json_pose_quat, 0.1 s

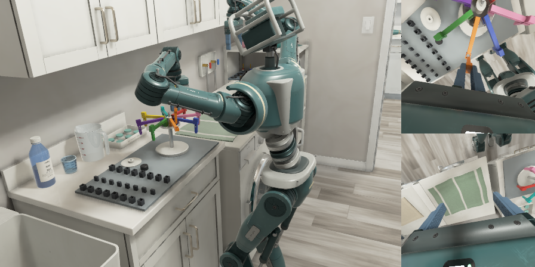R 346 -331 419, 0 0 -100, 0 100 0, 110. L 347 186 256, 4 -3 -100, -64 -77 0, 13. Base. Camera -471 1254 680, 51 -77 -37, -85 -53 -6
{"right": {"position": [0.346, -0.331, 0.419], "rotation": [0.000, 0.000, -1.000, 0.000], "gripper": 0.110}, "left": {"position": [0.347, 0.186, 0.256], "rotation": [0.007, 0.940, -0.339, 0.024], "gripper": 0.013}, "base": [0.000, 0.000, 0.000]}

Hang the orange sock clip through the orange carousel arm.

{"left": {"position": [0.347, 0.186, 0.250], "rotation": [0.010, 0.940, -0.341, 0.021], "gripper": 0.000}}
